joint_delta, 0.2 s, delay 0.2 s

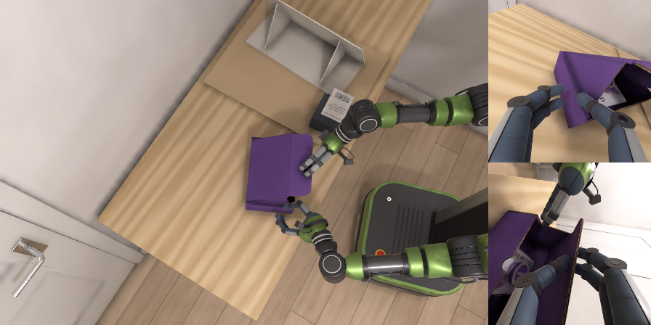R joints -19 8 85 21 -55 -52, 610 87 973, 53 83 -16, -11 26 96, 0, tips 0 -6 144, 12 14 147, -12 4 144. L joints 18 9 67 80 -76 23, 638 211 885, 79 -31 -53, -19 -94 27, 19, tips 0 19 145, 12 -17 146, -12 -16 146. Torso joints 726. Base. Camera 679 510 2144, 9 -32 -94, -96 -26 0

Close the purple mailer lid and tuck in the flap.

R489504382523783327500t500521488i500469483m500491496 L494503483490515495498t500499500i500500500m500500500 T498 B500500500
